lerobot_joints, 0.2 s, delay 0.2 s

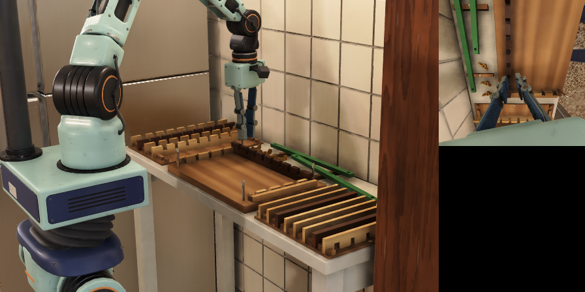R joints -36 35 -24 99 17 50 80, 514 160 95, 1 0 -100, -96 -27 -1, 20. Torso joints 425. Base. Camera -465 -1295 590, 50 81 -29, 85 -53 -3
{"j1.pos": -36.4, "j2.pos": 34.5, "j3.pos": -23.9, "j4.pos": 98.6, "j5.pos": 16.9, "j6.pos": 50.2, "j7.pos": 79.9, "grip.pos": 15, "t1.pos": 424.6, "forward.pos": 0.0, "left.pos": 0.0, "turn_left.pos": 0.0}

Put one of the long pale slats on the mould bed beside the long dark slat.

{"j1.pos": -37.8, "j2.pos": 34.5, "j3.pos": -19.4, "j4.pos": 96.7, "j5.pos": 13.8, "j6.pos": 51.3, "j7.pos": 70.6, "grip.pos": 15, "t1.pos": 424.6, "forward.pos": 0.0, "left.pos": 0.0, "turn_left.pos": 0.0}
